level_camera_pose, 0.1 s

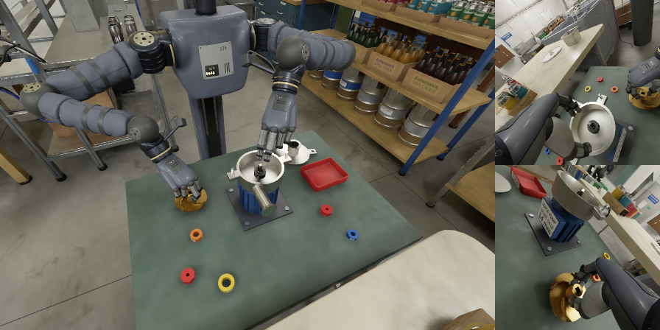R -168 544 419, 0 100 0, 80 0 -60, 17, tips 16 31 124, 24 62 125, 7 64 125, -10 43 56, -22 42 51. L 49 378 438, -10 100 -1, 19 3 98, 59, tips 15 -10 125, 24 -84 126, 6 -84 126, -10 -40 66, -22 -39 59. Camera 591, 1 71 70, 100 -1 0
R458636355500600500580500440017t500500500i500500500m500500500r500500500l500500500 L512594359490600499519503598059t500500500i500500500m500500500r500500500l500500500

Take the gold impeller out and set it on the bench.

R458639355500600500580500440001t503530487i498487495m499484492 L510599356498600499527501596060l501500499
